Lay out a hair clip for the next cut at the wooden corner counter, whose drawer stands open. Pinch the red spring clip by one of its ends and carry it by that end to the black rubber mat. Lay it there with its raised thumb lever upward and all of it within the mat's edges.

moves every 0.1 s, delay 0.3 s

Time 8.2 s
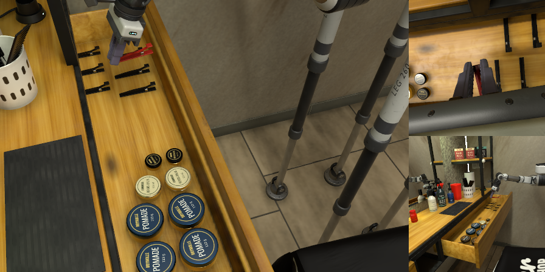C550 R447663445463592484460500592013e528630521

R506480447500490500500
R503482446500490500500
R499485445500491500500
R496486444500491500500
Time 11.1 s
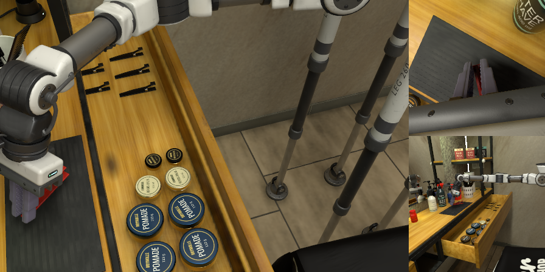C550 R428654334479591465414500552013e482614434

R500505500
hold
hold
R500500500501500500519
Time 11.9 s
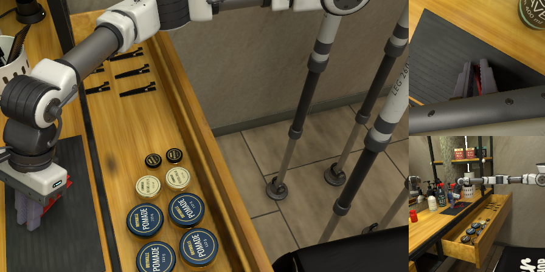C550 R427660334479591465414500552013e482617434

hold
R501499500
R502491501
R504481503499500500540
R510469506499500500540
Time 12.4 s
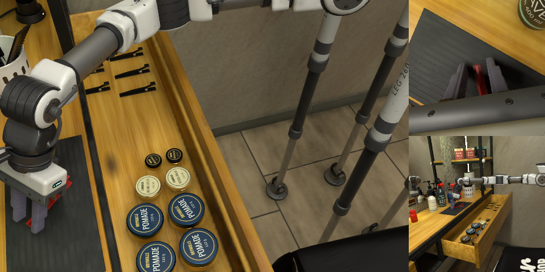C550 R427660334479592466414500552032e482617434

R517463510500500500540
R525462514500500500540
R532466518500500500540e499488527
R536470521500500500540e500491529
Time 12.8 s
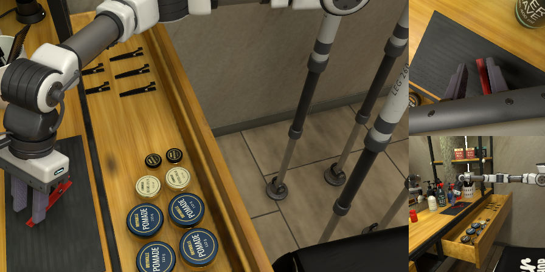C550 R430651335479591465414500552032e482614436

R537472521500500500540e501492527
R533477518500500499538
R526482514
R515490508501500499500
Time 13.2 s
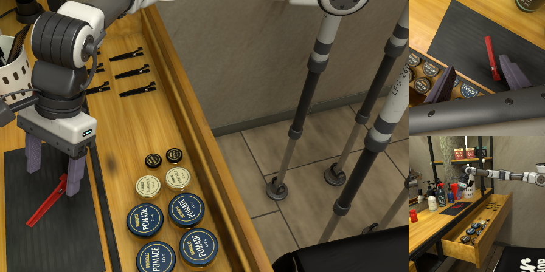C550 R443638343478591465414500552080e481608446

R506496503
hold
hold
hold
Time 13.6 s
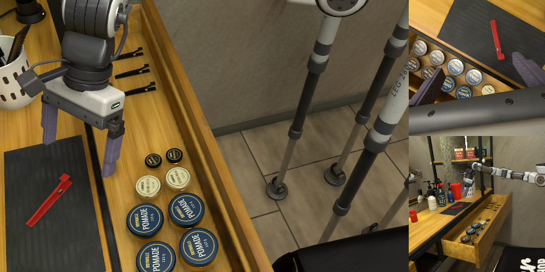C550 R452631348479591465414500552110e482605453

hold
hold
hold
hold
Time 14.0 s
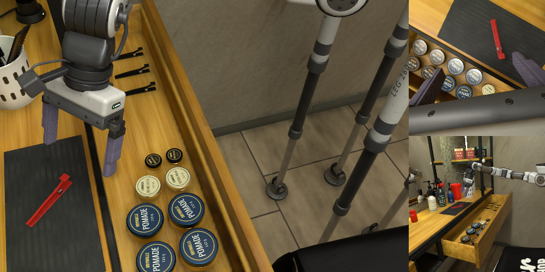C550 R452631348479591465414500552110e482605453

hold
hold
hold
hold
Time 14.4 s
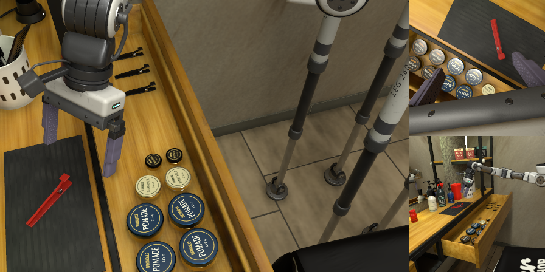C550 R452631348479591465414500552110e482605453

done
